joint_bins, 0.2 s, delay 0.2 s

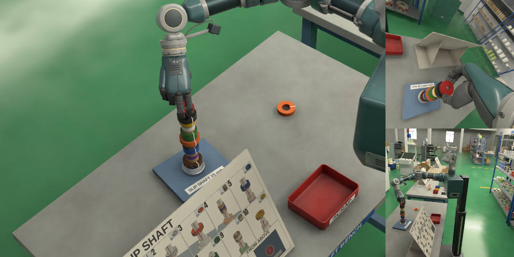R joints 92 20 -95 68 129 -77 -79, 559 35 262, 0 0 -100, -50 87 -1, 33, tips 14 23 124, 24 71 125, 6 71 125, -10 43 56, -22 42 51. Torso joints 753. Base. Camera -86 976 1396, 38 -57 -73, -87 -48 -8

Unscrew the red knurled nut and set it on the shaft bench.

127 99 127 91 109 81 52 48 128 126 129 128 128 128 128 128 128 128 128 128 128 128 128 128 128 128 128
